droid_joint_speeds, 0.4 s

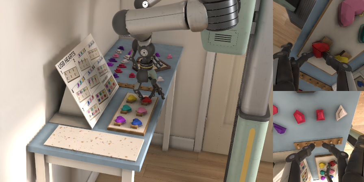R joints 86 64 -114 108 -61 -1 -48, 424 -330 892, -7 15 -99, -100 1 7, 19, tips 0 -19 144, 23 103 129, 0 18 146, -23 99 132. L joints 75 -10 -114 85 -65 -11 35, 351 -122 834, -4 -3 -100, 86 50 -5, 21, tips 0 20 144, 23 -78 145, 0 -19 147, -23 -78 145. Torso joints 838. Base. Camera 77 1500 1669, 17 -88 -44, -97 -22 5

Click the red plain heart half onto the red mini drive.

[0.00, -0.01, 0.00, 0.01, -0.01, -0.01, 0.02, 0.85, 0.000, 0.000, 0.000, 0.000, 0.000, 0.000, 0.000, 0.000, 0.000, 0.000, 0.000, 0.000, 0.01, 0.08, 0.00, 0.10, 0.01, -0.03, 0.01, 0.95, 0.000, 0.000, 0.000, 0.000, 0.000, 0.000, 0.000, 0.000, 0.000, 0.000, 0.000, 0.000, 0.000, 0.000, -0.001, -0.002]
